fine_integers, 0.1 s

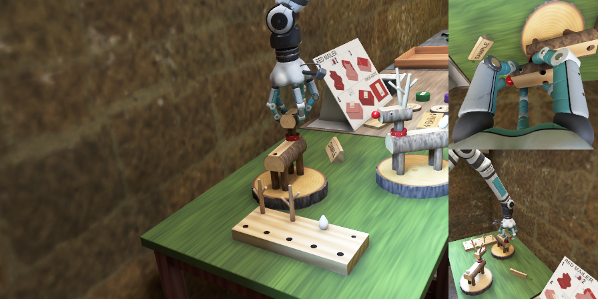R 583 55 199, 1 -10 -100, 90 43 -4, 49, tips 0 -26 146, 39 -16 145, 24 36 146, -16 24 146, -40 -13 145. Base. Camera 32 999 544, 61 -70 -36, -78 -61 -13
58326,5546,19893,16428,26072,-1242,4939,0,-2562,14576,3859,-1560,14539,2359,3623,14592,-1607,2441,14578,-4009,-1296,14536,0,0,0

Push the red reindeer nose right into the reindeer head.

58256,5577,19902,16788,25720,-1367,3478,0,-1614,14127,3416,-258,14290,2310,2225,14242,-1361,690,13878,-3111,-946,14286,-1,0,-1
